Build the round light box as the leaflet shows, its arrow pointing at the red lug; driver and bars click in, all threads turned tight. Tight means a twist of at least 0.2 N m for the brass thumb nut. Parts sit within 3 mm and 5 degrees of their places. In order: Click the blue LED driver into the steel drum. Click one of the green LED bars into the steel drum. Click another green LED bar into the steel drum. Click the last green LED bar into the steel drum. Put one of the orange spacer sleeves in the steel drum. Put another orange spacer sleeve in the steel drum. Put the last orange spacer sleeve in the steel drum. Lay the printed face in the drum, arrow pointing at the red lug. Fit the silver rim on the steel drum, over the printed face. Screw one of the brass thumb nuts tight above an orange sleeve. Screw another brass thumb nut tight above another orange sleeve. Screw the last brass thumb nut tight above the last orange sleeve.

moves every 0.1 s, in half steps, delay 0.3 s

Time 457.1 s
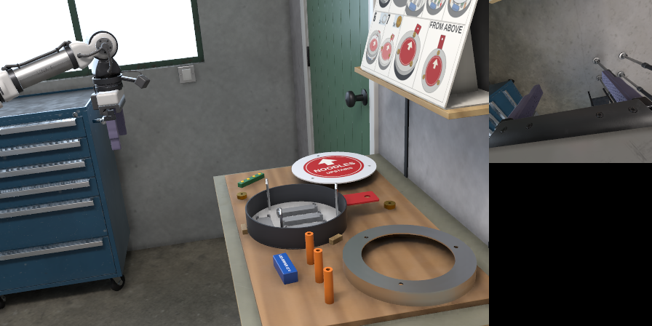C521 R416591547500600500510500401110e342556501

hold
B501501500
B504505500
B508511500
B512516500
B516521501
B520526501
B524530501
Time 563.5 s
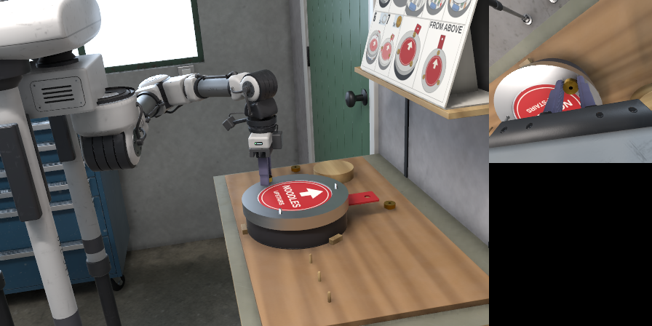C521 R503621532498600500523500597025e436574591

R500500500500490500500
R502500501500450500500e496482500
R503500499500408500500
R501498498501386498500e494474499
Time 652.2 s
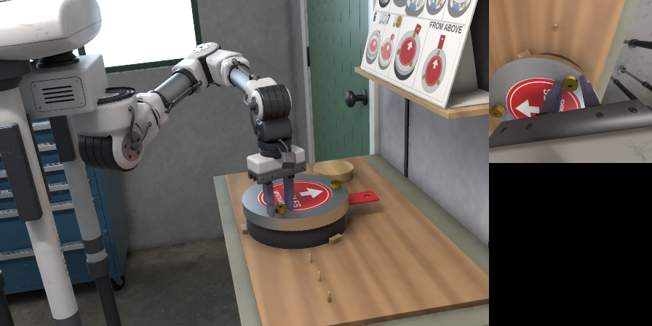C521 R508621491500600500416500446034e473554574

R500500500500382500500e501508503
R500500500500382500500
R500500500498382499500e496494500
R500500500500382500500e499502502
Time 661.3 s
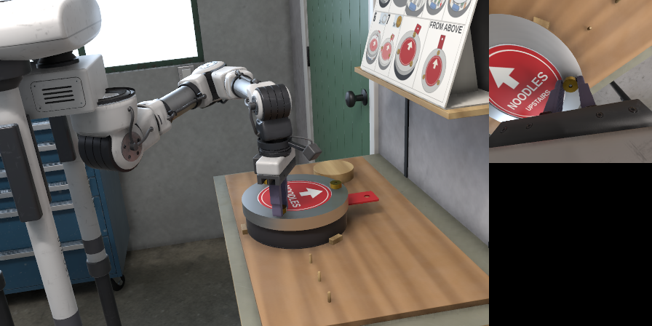C521 R508621491499600500452499412025e475566575

R499500502501620498500
R500498500501620498500e504522500
R500498500500620500500
R500498500500620500500e496484503
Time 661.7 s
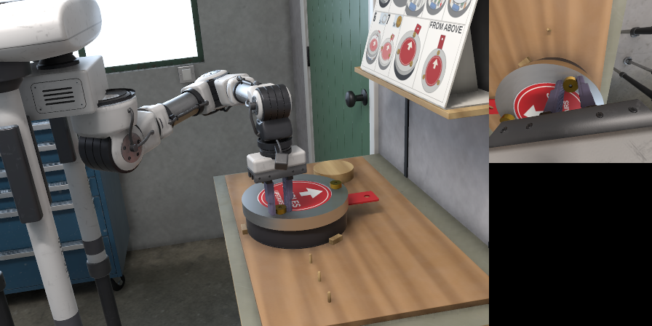C521 R508621490499600500402499481025e476572575

R502498501501620498500e498482499
R502498501501620498500
R502498501500620500500e505516496
R502498501500620500500e497488501
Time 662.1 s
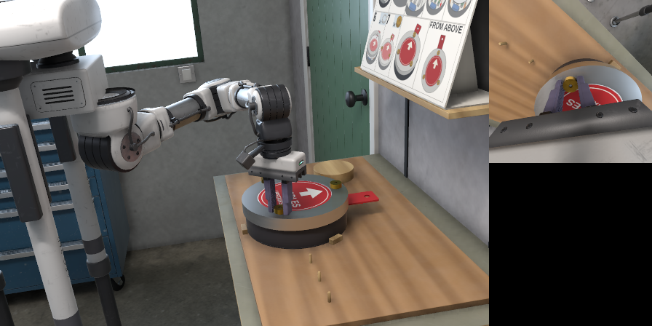C521 R508621491499600500423499564025e477575575

R502498501500622500500e495478502
R500498500501622498500
R500498500501616498500e504516497
R500500500500574500500
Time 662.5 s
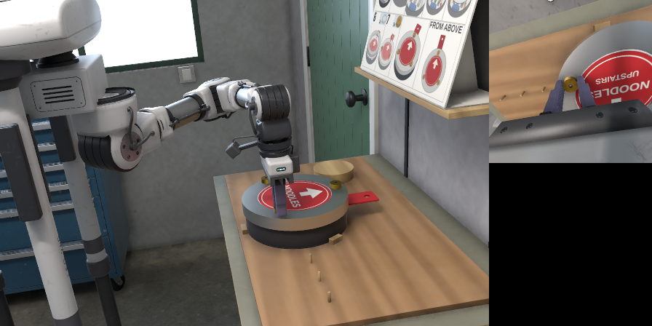C521 R508621491499600500499500600025e477575575

R500500500500528500500
R499500502
R499500502502504501500
hold
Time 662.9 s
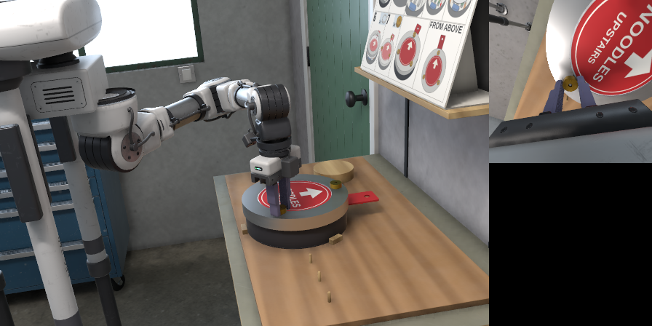C521 R508621490500600500567500574026e477576575

hold
R499500502500524500500
R499500502500542500500
R500500500500534500500
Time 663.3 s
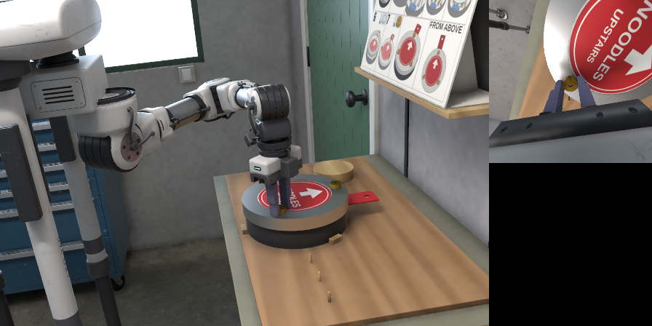C521 R508621490500600500569500573026e477576575

hold
hold
R500500500500500500510
R500500500500500500508
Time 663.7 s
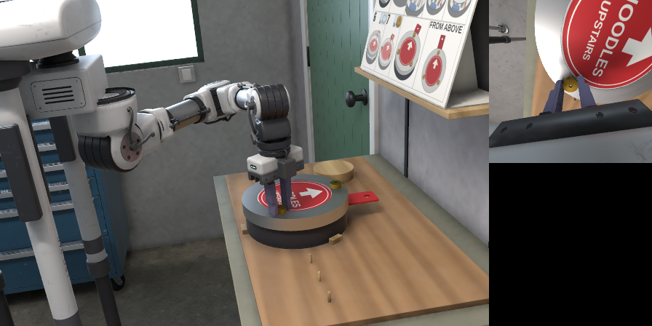C521 R508621491500600500582500558026e477578575

hold
hold
hold
hold
R500496500500500500516
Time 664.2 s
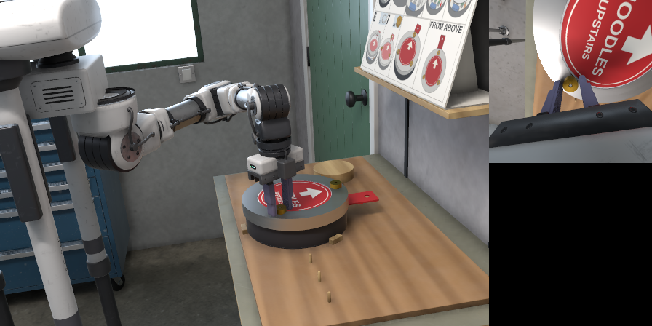C521 R508621491500600500582500557035e477578575

R500480500
R498460499
R489446499e499462497
R474440497e496458498
R453448494
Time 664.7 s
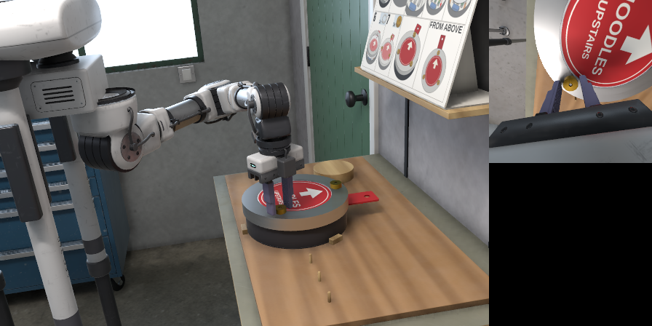C521 R508619491500600500582500557041e477577575

R440460492
R444474494
R457484495
R476492498
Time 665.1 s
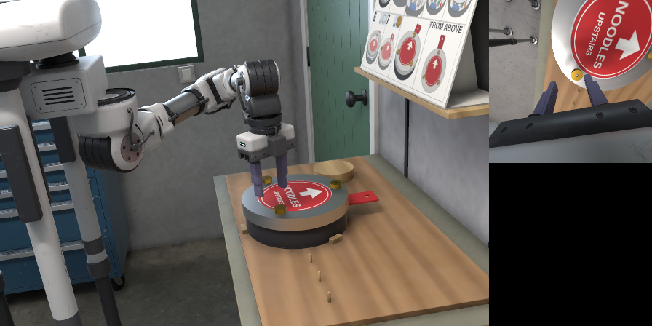C521 R502607490500600500582500557050e477570574

hold
R500500500
hold
hold
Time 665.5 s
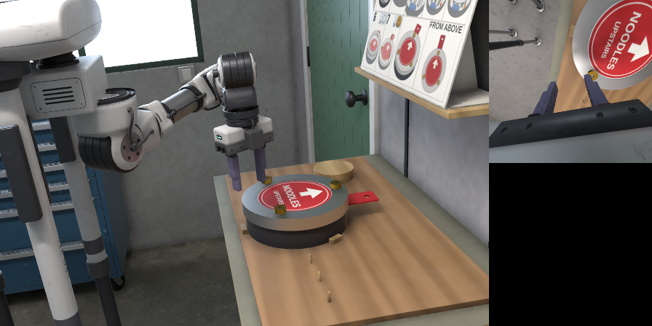C521 R493603489500600500582500557050e476568575

hold
hold
hold
hold
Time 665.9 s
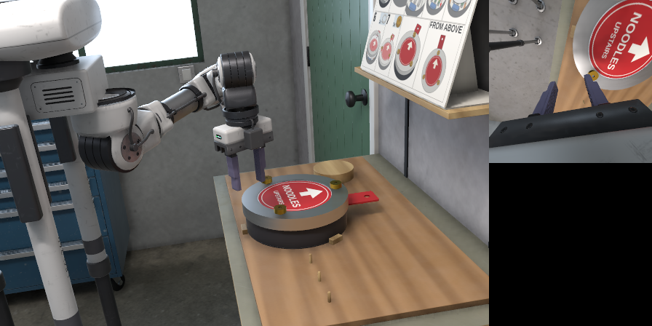C521 R493603489500600500582500557050e476568575

hold
hold
hold
hold
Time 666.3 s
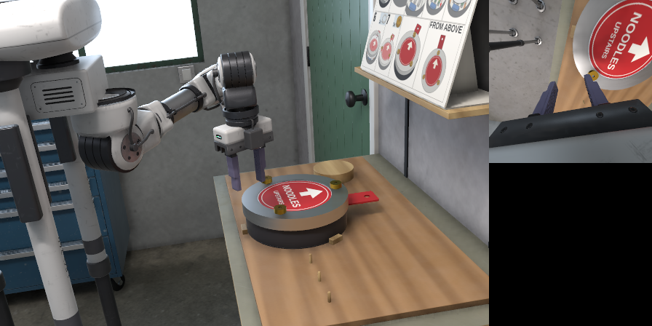C521 R493603489500600500582500557050e476568575

hold
hold
hold
hold
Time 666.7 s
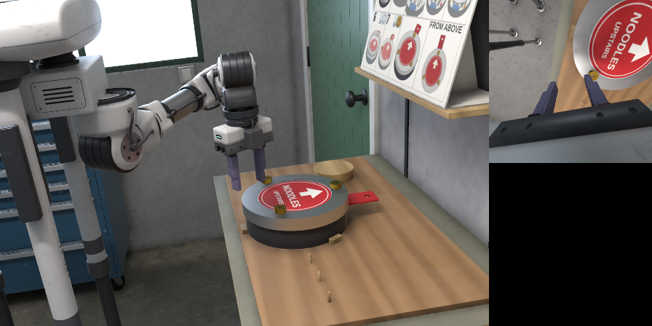C521 R493603489500600500582500557050e476568575

done
